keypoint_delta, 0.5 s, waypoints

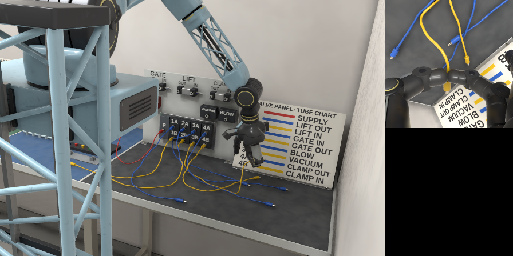R 256 564 1218, 19 97 17, -22 -13 97, 0, tips 0 -13 158, 30 95 176, 0 6 161, -30 95 176. Camera 1528, 2 34 94, 100 -6 0

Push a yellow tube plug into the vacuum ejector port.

R400446566469502520450501509t500514490i500499500m500476482r500501500
